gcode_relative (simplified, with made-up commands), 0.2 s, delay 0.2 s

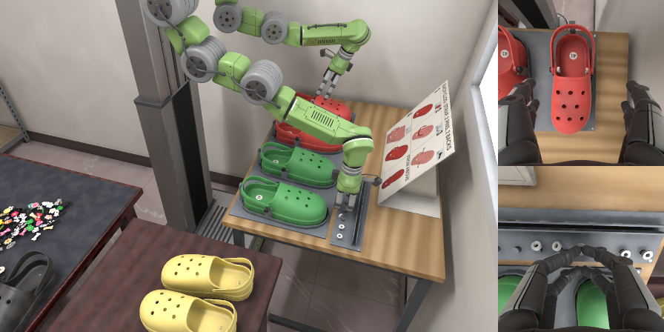R 601 -199 30, 0 0 -100, 7 -100 0, 0, tips 18 -7 146, 18 9 145, -18 6 146, -18 -6 146. L 424 339 142, -37 3 -93, -1 100 3, 126, tips 19 76 145, 18 -76 145, -18 -76 145, -18 76 146. Base. Camera 615 -1040 898, -28 70 -66, 94 35 -3

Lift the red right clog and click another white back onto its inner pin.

T1 G91 G1 X0.2 Y-1.1 Z-3.0 A0.0 B0.0 C1.2 S0.0
